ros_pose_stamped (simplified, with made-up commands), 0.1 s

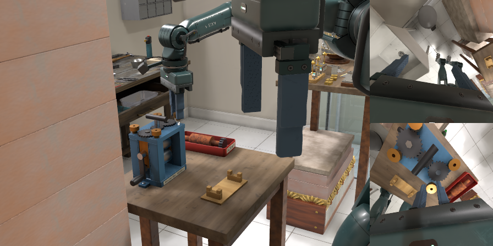R 478 -354 175, 0 0 -100, 29 -96 0, 25. L 455 382 414, 0 0 -100, 0 -100 0, 110. Base. Camera 577 769 561, -10 -93 -35, -99 12 -4
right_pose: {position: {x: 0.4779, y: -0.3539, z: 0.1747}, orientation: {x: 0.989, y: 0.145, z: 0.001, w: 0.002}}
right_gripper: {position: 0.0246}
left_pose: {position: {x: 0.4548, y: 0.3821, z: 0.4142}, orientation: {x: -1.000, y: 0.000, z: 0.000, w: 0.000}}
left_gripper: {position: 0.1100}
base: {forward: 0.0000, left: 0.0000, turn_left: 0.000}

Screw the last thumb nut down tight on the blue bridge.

right_pose: {position: {x: 0.4774, y: -0.3544, z: 0.1749}, orientation: {x: 0.989, y: 0.147, z: 0.001, w: 0.000}}
right_gripper: {position: 0.0000}
left_pose: {position: {x: 0.4547, y: 0.3820, z: 0.4142}, orientation: {x: -1.000, y: 0.000, z: 0.000, w: 0.000}}
